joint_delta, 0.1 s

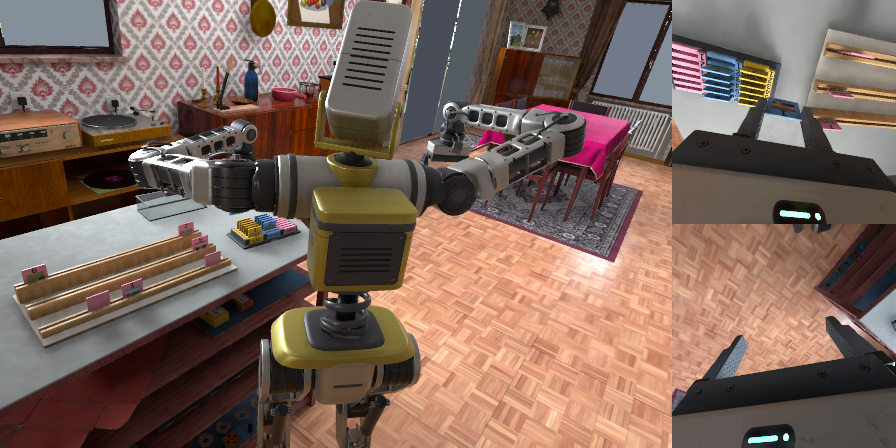R joints -11 115 19 116 -65 85 -149, 350 -356 270, 0 0 -100, 0 100 0, 110. L joints 75 44 -71 97 80 -104 83, 457 225 152, -5 7 -100, -54 84 9, 47. Torso joints 415. Base. Camera -728 207 684, 87 -21 -44, -19 -98 10

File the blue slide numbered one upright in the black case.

L535404454425502512519495 B500500500
